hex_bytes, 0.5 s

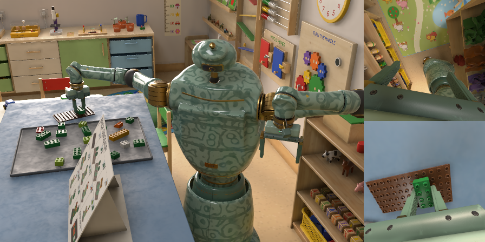R -526 869 1973, -1 100 -1, 84 1 54, 31. L 332 729 1254, 0 100 0, -95 0 33, 110. Base. Camera 893, 0 43 90, 100 0 0

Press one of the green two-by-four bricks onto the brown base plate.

8037FC806800800800952800800800800800800000800800800
